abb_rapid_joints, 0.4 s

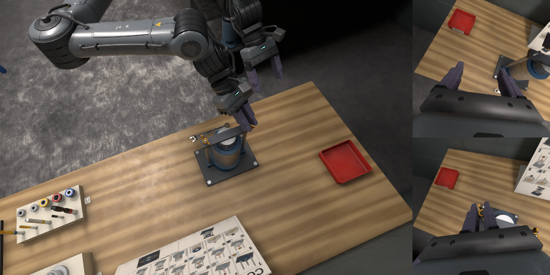R joints 94 53 -91 110 -62 -25 -50, 603 -218 268, 63 12 -76, 20 -98 1, 16. L joints 112 -2 -111 102 -72 -23 12, 515 -61 244, 64 -3 -77, -5 -100 0, 77. Torso joints 450. Base. Camera 793 -456 821, -38 20 -90, 59 81 -7
T_ROB_R: MoveAbsJ [94.1,52.7,-91.2,110.4,-61.6,-25.4,-50.0], vmax, fine, tool0;
T_ROB_R: g_MoveTo 15.7;
T_ROB_L: MoveAbsJ [111.6,-2.3,-110.8,102.2,-72.5,-22.6,12.1], vmax, fine, tool0;
T_ROB_L: g_MoveTo 77.1;
Set_torso [450.4];
Set_base [0.0,0.0,0.0];

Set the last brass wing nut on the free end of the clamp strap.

T_ROB_R: MoveAbsJ [95.5,52.1,-93.1,112.7,-62.1,-26.4,-45.7], vmax, fine, tool0;
T_ROB_R: g_MoveTo 0.0;
T_ROB_L: MoveAbsJ [111.5,-2.4,-110.9,102.2,-72.4,-22.7,12.2], vmax, fine, tool0;
Set_torso [451.6];
Set_base [-0.1,-0.2,0.0];
